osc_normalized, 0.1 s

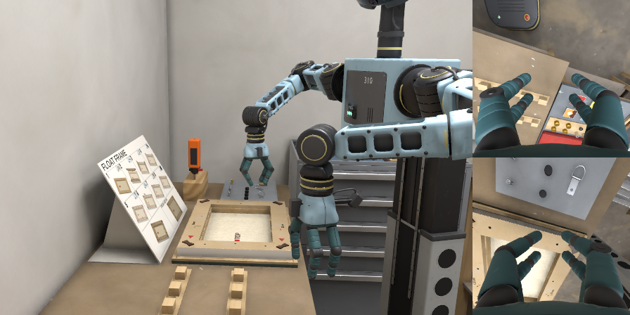R 291 -364 93, -3 2 -100, -100 -1 3, 28, tips 19 -21 132, 19 23 131, -19 25 132, -19 -25 132. L 391 336 137, 0 0 -100, 0 100 0, 59, tips 18 38 131, 19 -38 131, -19 -38 131, -19 38 131. Base. Camera 716 1031 503, -24 -95 -22, -97 24 1

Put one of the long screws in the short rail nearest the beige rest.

[0.033, -0.032, -0.011, -0.005, 0.003, -0.034, 0.67, 0.000, 0.010, 0.000, 0.000, 0.000, 0.000, 0.000, 0.000, 0.000, 0.000, 0.000, 0.000, 0.000, 0.000, 0.000, 0.000, 0.000, 0.000, -0.07, 0.000, 0.000, 0.000, 0.000, 0.000, 0.000, 0.000, 0.000, 0.000, 0.000, 0.000, 0.000, 0.000, 0.000, 0.000]
